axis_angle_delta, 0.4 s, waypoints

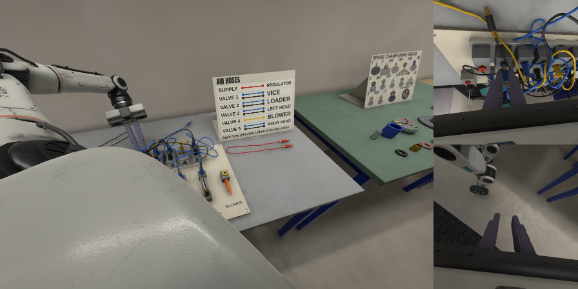R 270 -463 195, 0 34 -94, 100 0 0, 27. L 192 534 100, -19 -70 -69, 97 -26 0, 12. Base. Head 45 45. Camera 127 56 510, 50 50 -71, 71 -71 0

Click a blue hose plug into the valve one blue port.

right position: 0.1 0.1 0.1; rotation: -0.94 0.33 -0.06 0.1
left position: -0.1 0.1 -0.8; rotation: -0.79 0.57 0.23 0.5; gripper: 0.0
base: 0.0 0.0 0.0
